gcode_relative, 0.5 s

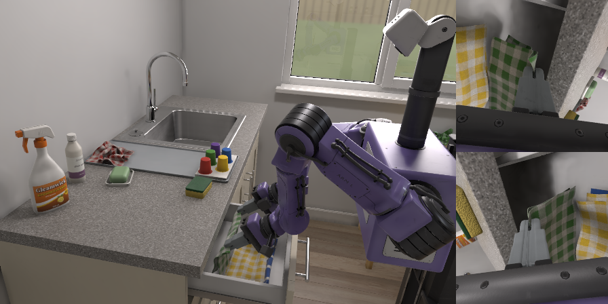R 474 -136 873, 79 -1 -61, -61 1 -79, 2. L 476 52 872, 79 -1 -61, 61 -1 79, 2. Base. Camera 327 903 1555, 18 -90 -41, -98 -21 4

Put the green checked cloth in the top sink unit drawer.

T1 G91 G1 X-20.4 Y0.5 Z-13.9 A-0.2 B5.2 C0.0 S5.2
T2 G91 G1 X-20.9 Y0.3 Z-13.9 A-0.2 B5.7 C0.0 S0.0
